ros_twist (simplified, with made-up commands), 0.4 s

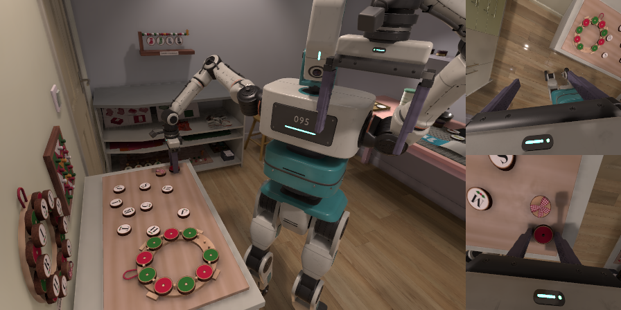R 136 -595 30, 0 0 -100, -53 -85 0, 61. L 395 194 536, 0 0 -100, 0 -100 0, 128. Base. Camera 905 262 745, -72 -49 -49, -57 82 4

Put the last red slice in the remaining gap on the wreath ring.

right_twist: {linear: {x: 0.000, y: 0.000, z: -0.003}, angular: {x: 0.00, y: 0.00, z: 0.00}}
right_gripper: {position: 0.032}
left_twist: {linear: {x: 0.000, y: 0.000, z: 0.000}, angular: {x: 0.00, y: 0.00, z: 0.00}}
left_gripper: {position: 0.128}
cmd_vel: {linear: {x: 0.000, y: 0.000}, angular: {z: 0.000}}
